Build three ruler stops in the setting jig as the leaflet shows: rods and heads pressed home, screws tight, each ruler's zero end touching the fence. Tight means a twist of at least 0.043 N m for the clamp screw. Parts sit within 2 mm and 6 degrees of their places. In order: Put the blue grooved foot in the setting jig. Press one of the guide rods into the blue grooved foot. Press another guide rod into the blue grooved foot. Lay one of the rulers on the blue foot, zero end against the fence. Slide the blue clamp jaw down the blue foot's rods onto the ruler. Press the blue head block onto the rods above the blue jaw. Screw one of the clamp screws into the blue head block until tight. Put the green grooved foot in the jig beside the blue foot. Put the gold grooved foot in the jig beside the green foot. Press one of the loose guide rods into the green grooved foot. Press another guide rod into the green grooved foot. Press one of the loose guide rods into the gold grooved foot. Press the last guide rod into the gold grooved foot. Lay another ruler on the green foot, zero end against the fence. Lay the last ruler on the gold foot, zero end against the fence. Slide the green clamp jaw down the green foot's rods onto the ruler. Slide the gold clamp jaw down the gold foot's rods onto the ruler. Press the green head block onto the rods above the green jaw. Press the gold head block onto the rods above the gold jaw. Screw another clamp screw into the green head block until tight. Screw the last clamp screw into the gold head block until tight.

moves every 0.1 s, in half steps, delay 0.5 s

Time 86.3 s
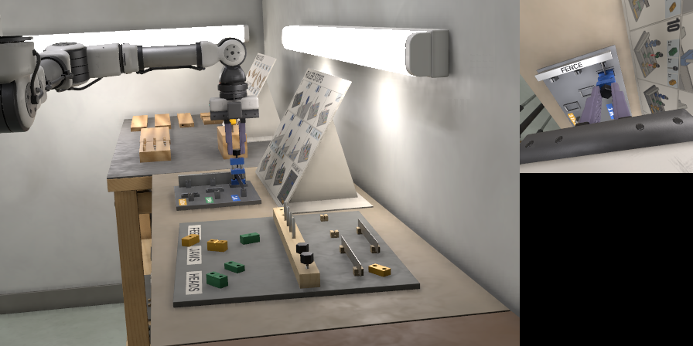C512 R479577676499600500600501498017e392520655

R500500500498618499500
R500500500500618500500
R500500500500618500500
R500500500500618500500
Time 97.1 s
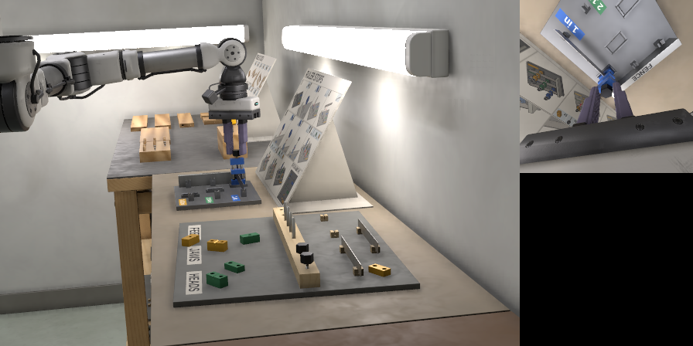C512 R479578676499600500405499530022e392525655

R500500500500382500500e500500500
R500500500500382500500
R500500500500382500500
R500500500500382500500
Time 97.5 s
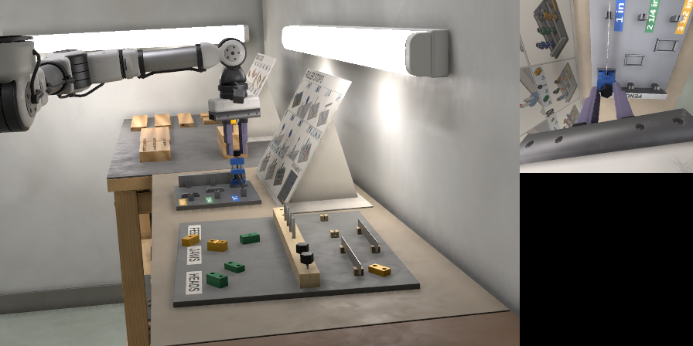C512 R479577676499600500413499450022e392523655

R500500500500382500500
R500500500502382501500
R500500500502382501500e500502500
R500500500500382500500
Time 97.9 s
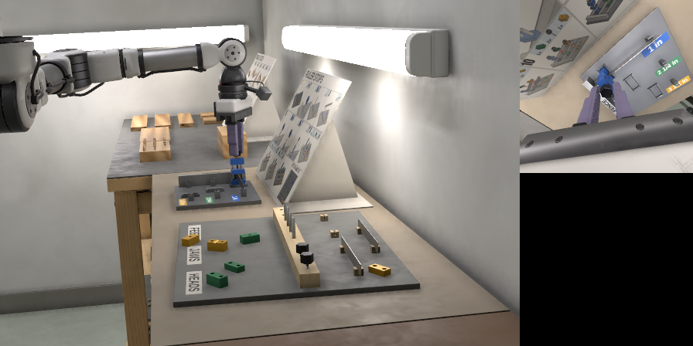C512 R479578676499600500477499403022e392523655

R500502500500382500500
R500500500500380500500
R501500498502382501500
R500500500502382501500
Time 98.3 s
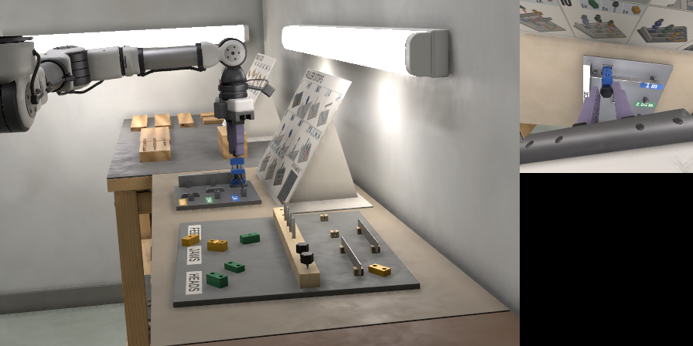C512 R479577676499600500556501417022e393522655

R500500500500382500500
R500500500501382498500
R500500500500382500500
R500500500500382500500
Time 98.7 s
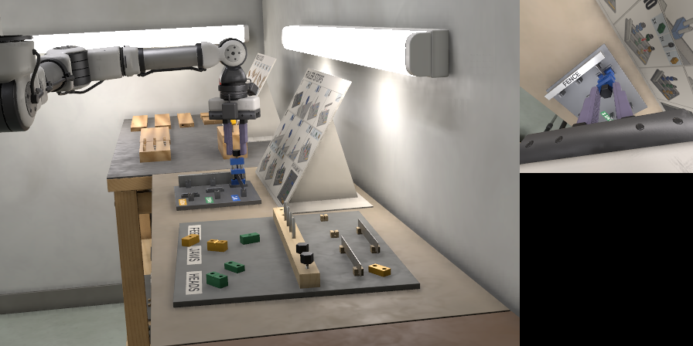C512 R479578676499600499599501485022e393522655

R500500500500396500500
R500500500500426500500
R500500500500456500500
R500500500
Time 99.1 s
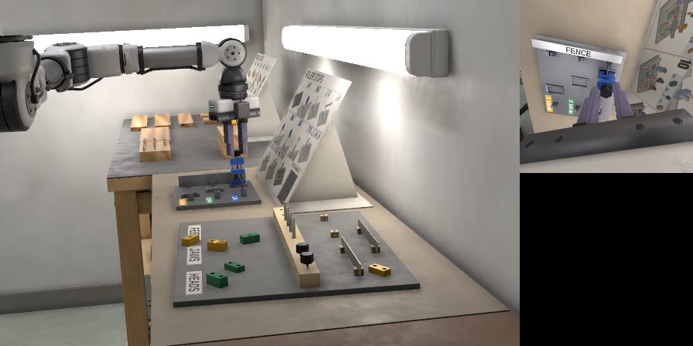C512 R479578676499600500579501562022e392520655

hold
hold
R500500500500500500497
R500500500500500500496
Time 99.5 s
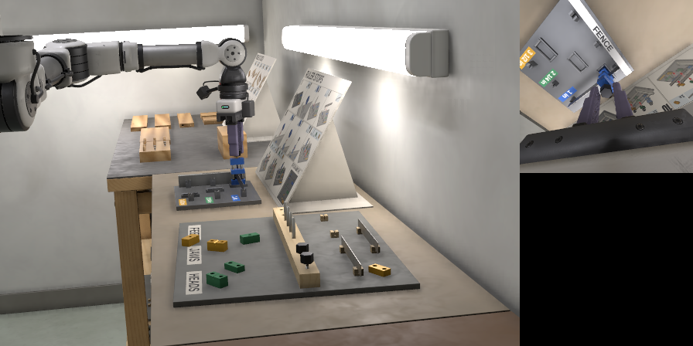C512 R479578676499600500527501596022e392518655

hold
hold
R500500500500500500497
hold
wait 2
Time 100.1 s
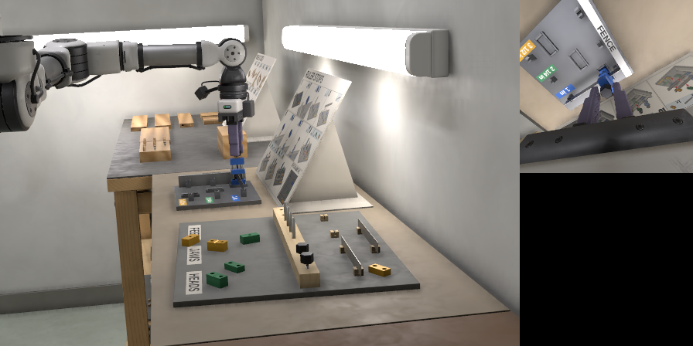C512 R479578676499600500522500597022e392518654

R500500500500510500500
R500502500500524500496
R500502500500552500509
R500502500500586500500e503516502
R500502500500608500500
R500502500500616500500
R500500500500618500500
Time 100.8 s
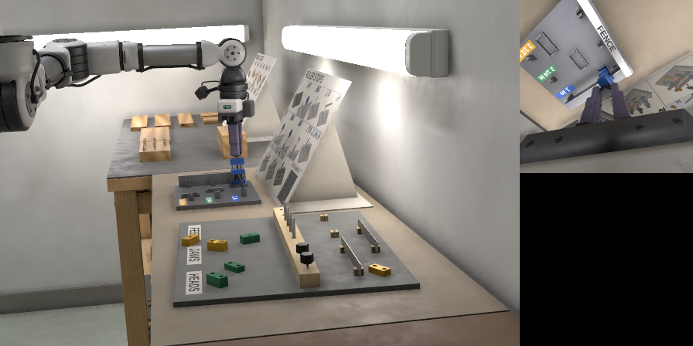C512 R479577676499600500524500597017e392518654

R500500500500618500500
R500500500500618500500
R500500500500618500500
R500500500500620500500
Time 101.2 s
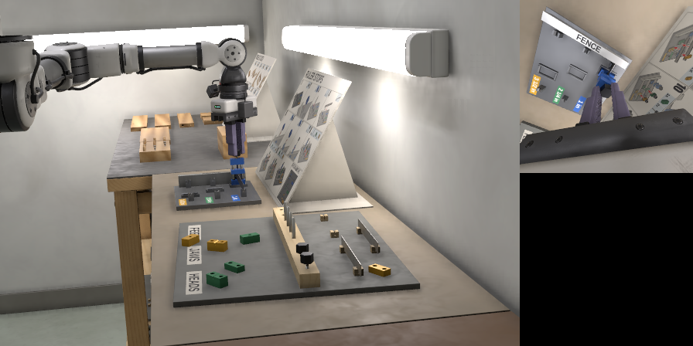C512 R479578676499600500570501572017e392520655

R500500500500620500500
R500500500500618500500
R500500500500618500500
R500500500500618500500
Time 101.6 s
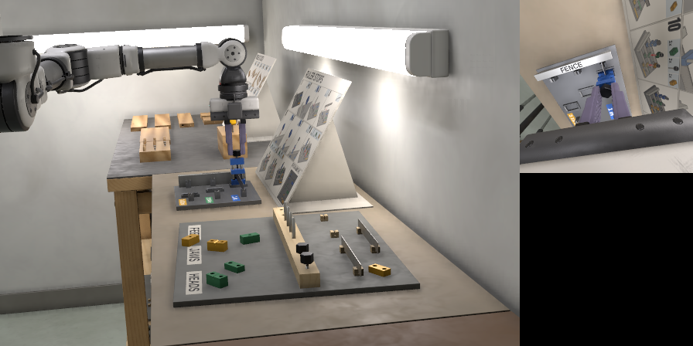C512 R479578676499600500600501498017e392521655

R500500500499618502500
R500500500499618502500e500512500
R500500500498618499500
R500500500498618499500
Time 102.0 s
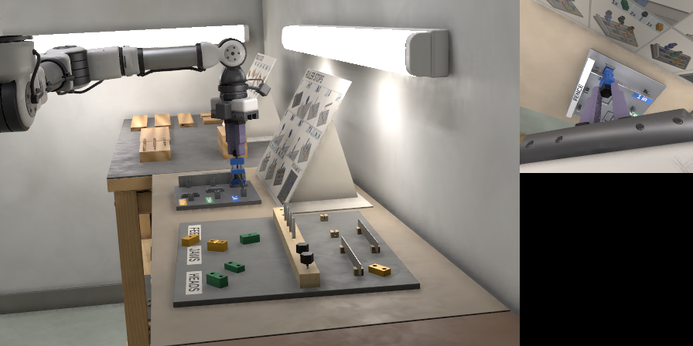C512 R479578676499600500566501425017e392522655

R500500500500618500500
R500500500500618500500
R500500500500618500500
R500500500499618502500
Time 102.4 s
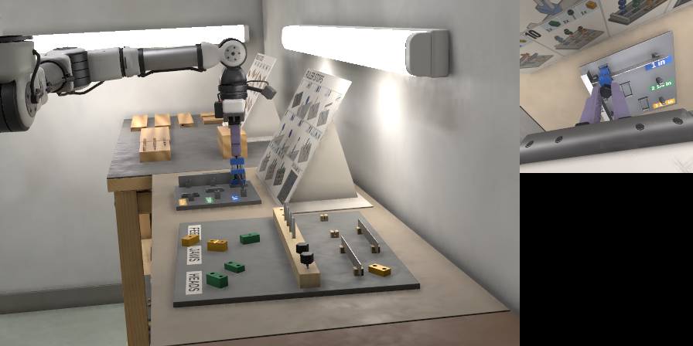C512 R479578676499600500490500400017e393523655

R500500500500618500500
R500500500500618500500
R500500500500620500500
R500500500500604500500
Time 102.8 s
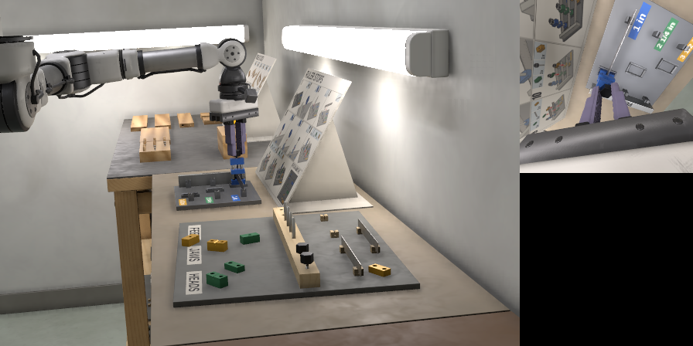C512 R479578676499600500420500439017e392524655

R500500500500574500500
R500500500500542500500
R500500500500520500500
hold
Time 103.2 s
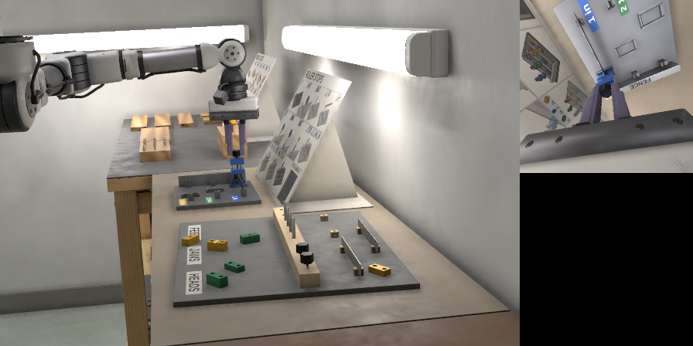C512 R479578676500600500401500517017e392524655

hold
R500500500500498500510
R500500500500498500505
hold
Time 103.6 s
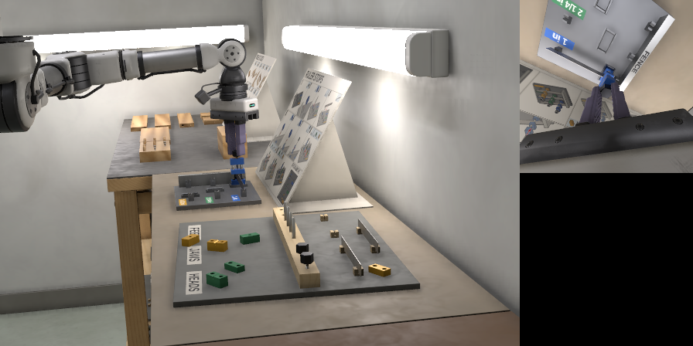C512 R479578676499600500425500566017e392524655

hold
hold
hold
R500500500500498500500
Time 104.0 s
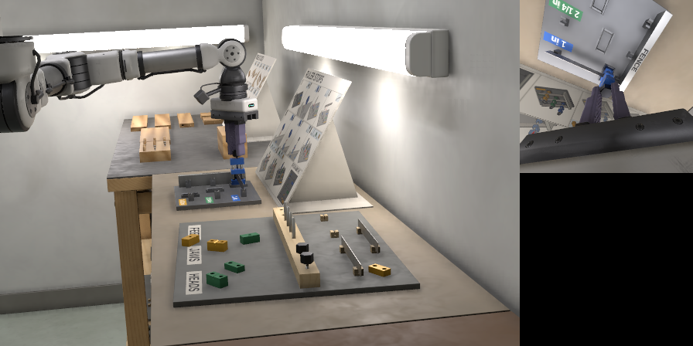C512 R479578676500600500427500568017e392524655

R500500500500484500500
R500500500500464500500
R500498500500432500500e504502501
R500500500500406500500
R500500500500392500500
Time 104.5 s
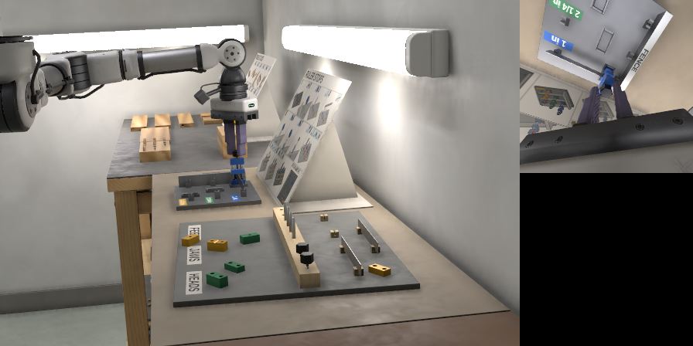C512 R479578676500600500427500568022e392524655

R500500500500390500500
R500500500500388500500
R500500500500388500500
R500500500500388500500
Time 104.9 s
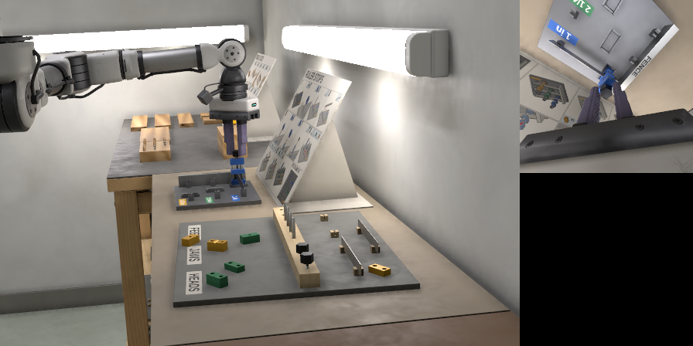C512 R479578676499600500412500548022e392524655

R500500500500388500500
R500500500500388500500e500502500
R500500500500388500500
R500500500500388500500
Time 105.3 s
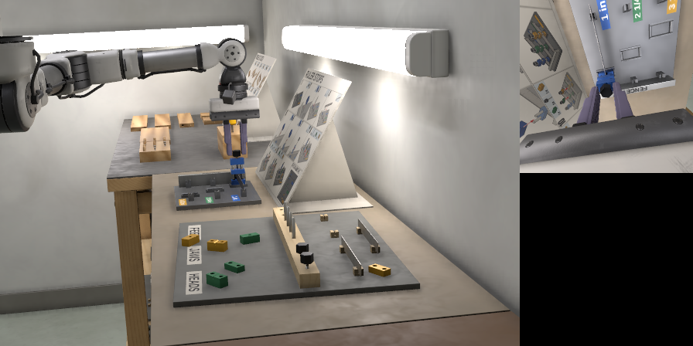C512 R479578676499600500403499474022e392524655

R500500500500388500500
R500500500500388500500
R500500500500388500500
R500500500502390501500
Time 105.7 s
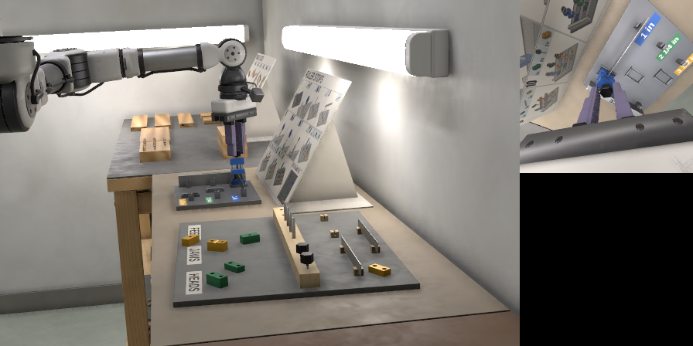C512 R479578676499600500450499414022e392523655

R500500500502390501500e500502500
R501500498500388500500
R500500500500388500500
R500500500500388500500
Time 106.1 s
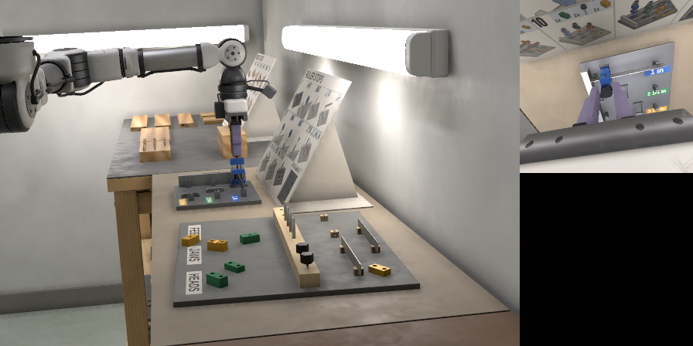C512 R479578676499600499525500403022e392522655

R500500500502392501500
R500500500500414500500
R500500500500442500500
R500500500500472500500
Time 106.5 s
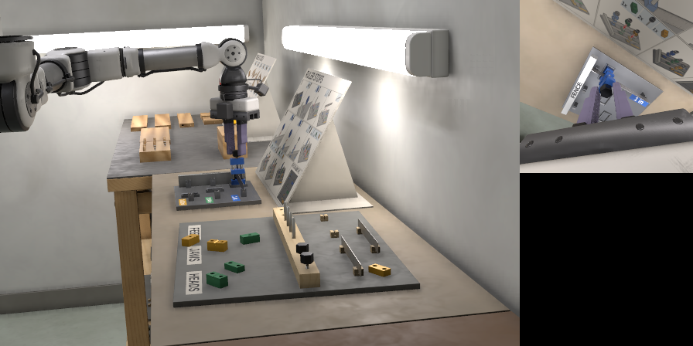C512 R479578676499600500585501448022e393522655

hold
hold
R500500500500500500497
hold
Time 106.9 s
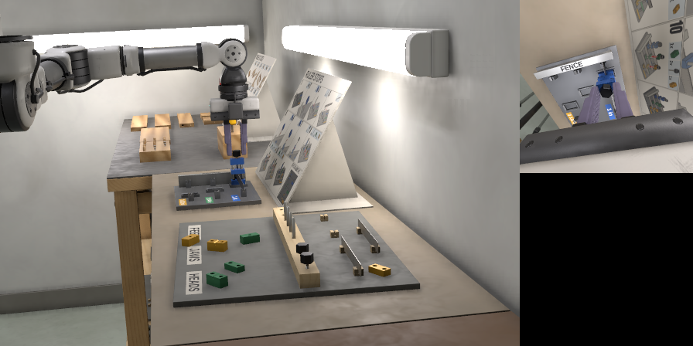C512 R479578676499600500599501517022e393521655

hold
hold
R500500500500500500497
hold
R500500500500502500497
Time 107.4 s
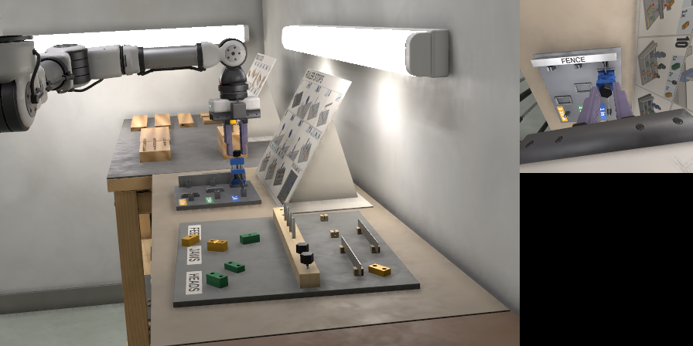C512 R479578676499600500596501529022e393521655

R500500500500516500500
R500502500500536500500
R500502500500568500496
R500502500500594500508
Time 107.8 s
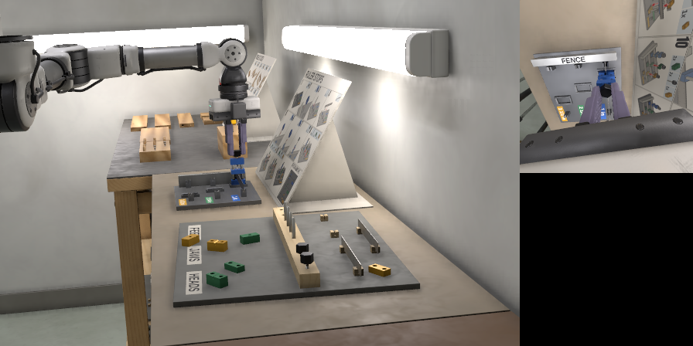C512 R479578676499600500596501529017e393521655

R500502500500608500500
R500502500500612500500
R500502500500612500500
R500502500500612500500
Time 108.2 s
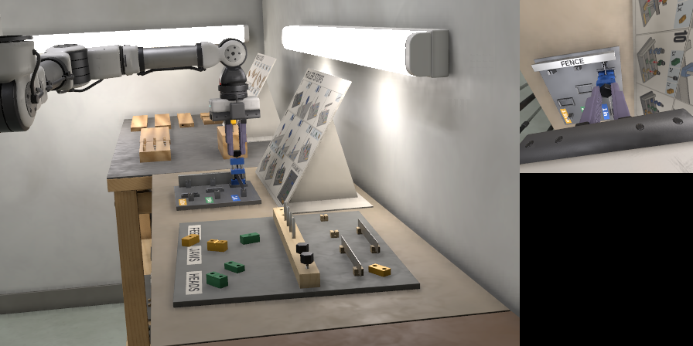C512 R479578676499600500598501518017e393521655

R500500500498612499500
R500500500498612499500
R502500501500612500500
R500500500500612500500e504508501
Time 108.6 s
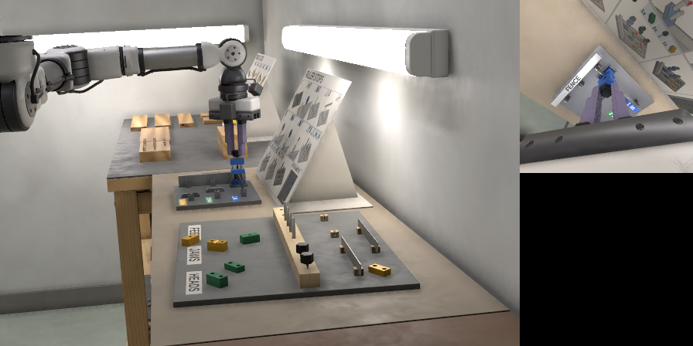C512 R479578676499600500587501451017e393521655

R500500500500612500500
R500500500500612500500
R500500500500612500500
R500500500499612502500
